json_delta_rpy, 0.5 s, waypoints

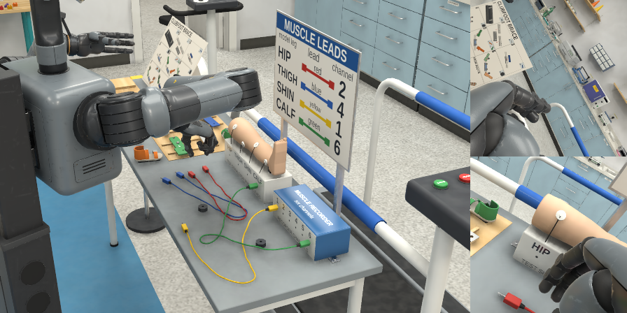R 513 71 95, 12 16 -98, 95 -32 6, 28, tips 17 24 124, 26 69 125, 6 69 124, -13 40 67. L 441 330 390, 60 -80 -2, -78 -59 21, 96, tips 17 13 122, 29 -106 123, 6 -107 125, -18 -107 121. Base. Camera -548 -1249 941, 60 66 -46, 74 -67 0

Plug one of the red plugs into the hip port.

{"right": {"position": {"x": 42.1, "y": 6.3, "z": -49.8}, "grip": 0.29, "thumb": {"thumb_x": 0.1, "thumb_y": -0.3, "thumb_z": 0.0}, "index": {"index_x": -0.3, "index_y": -0.8, "index_z": 0.0}, "middle": {"middle_x": 0.0, "middle_y": -0.6, "middle_z": 0.0}, "ring": {"ring_x": -0.1, "ring_y": 0.0, "ring_z": 0.1}}, "left": {"position": {"x": 0.1, "y": 0.8, "z": -0.3}, "rotation": {"roll": -0.1, "pitch": 0.0, "yaw": 0.0}}}
